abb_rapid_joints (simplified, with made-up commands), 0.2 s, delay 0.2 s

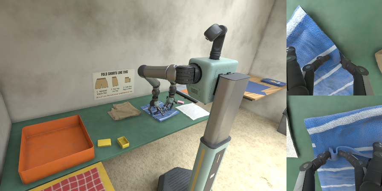R joints 82 19 -123 87 -54 -7 62, 496 -112 30, 1 0 -100, -12 99 0, 20, tips 0 -20 145, 23 98 133, 0 18 146, -23 97 134. L joints 82 16 -123 85 -55 -5 31, 501 100 31, 1 1 -100, 63 78 1, 19, tips 0 19 145, 23 -99 133, 0 -18 147, -23 -98 133. Torso joints 857. Base. Camera -549 945 830, 75 -51 -42, -53 -84 7
T_ROB_R: MoveAbsJ [82.3,18.7,-123.3,87.4,-53.7,-6.5,62.2], v10, fine, tool0;
T_ROB_R: g_MoveTo 19.9;
T_ROB_R: Set_thumb [0.0,-19.6,144.6];
T_ROB_R: Set_index [23.0,97.6,133.1];
T_ROB_R: Set_middle [0.0,17.9,146.1];
T_ROB_R: Set_ring [-23.0,97.1,134.0];
T_ROB_L: MoveAbsJ [82.3,16.1,-123.1,85.3,-54.9,-5.5,31.0], v10, fine, tool0;
T_ROB_L: g_MoveTo 19.4;
T_ROB_L: Set_thumb [0.0,18.9,144.8];
T_ROB_L: Set_index [23.0,-98.6,132.7];
T_ROB_L: Set_middle [0.0,-18.1,146.6];
T_ROB_L: Set_ring [-23.0,-98.1,133.1];
Set_torso [856.5];
Set_base [0.0,0.0,0.0];

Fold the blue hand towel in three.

T_ROB_R: MoveAbsJ [82.3,19.6,-123.5,87.1,-53.2,-6.3,61.1], v40, fine, tool0;
T_ROB_R: g_MoveTo 44.9;
T_ROB_R: Set_thumb [0.0,-30.8,144.9];
T_ROB_R: Set_index [23.0,102.7,128.9];
T_ROB_R: Set_middle [0.0,35.9,146.9];
T_ROB_R: Set_ring [-23.0,103.1,128.8];
T_ROB_L: MoveAbsJ [82.1,16.1,-122.8,84.2,-55.0,-5.0,31.4], v30, fine, tool0;
T_ROB_L: g_MoveTo 32.3;
T_ROB_L: Set_thumb [0.0,27.3,145.0];
T_ROB_L: Set_index [23.0,-102.5,129.4];
T_ROB_L: Set_middle [0.0,-26.1,146.6];
T_ROB_L: Set_ring [-23.0,-102.5,129.4];
Set_base [0.1,0.0,0.0];
